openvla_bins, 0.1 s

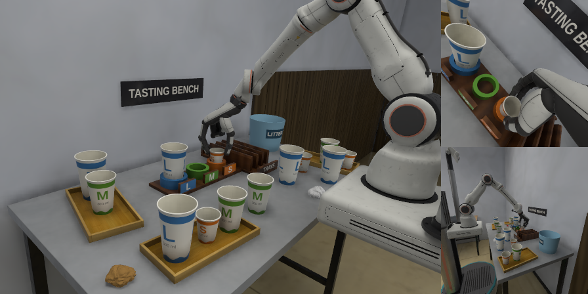R -14 11 1183, 2 96 27, -92 -9 38, 54, tips 21 26 176, 34 101 178, 8 100 178, -14 58 87, -31 57 78. Base. Camera 1271, 7 -95 -31

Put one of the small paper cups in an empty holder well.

128 125 127 128 128 128 108 128 126 128 128 129 128 128 129 128 128 128 128 128 128 128 128 128 128
